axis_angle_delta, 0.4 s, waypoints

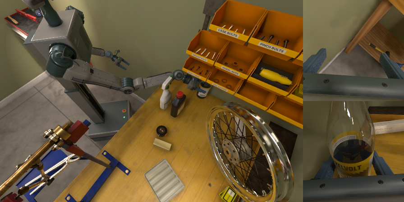R 914 -288 1018, 85 -41 -34, -43 -90 0, 68. L 336 253 794, 75 -40 -53, -23 -90 36, 110. Camera 515 -863 1852, 2 53 -85, 99 -12 -6

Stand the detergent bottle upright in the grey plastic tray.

right position: -6.5 -2.1 0.6; rotation: -0.03 -0.28 -0.96 24.8; gripper: 6.4
left position: -0.1 0.0 0.0; rotation: 0.03 -1.00 0.00 0.1
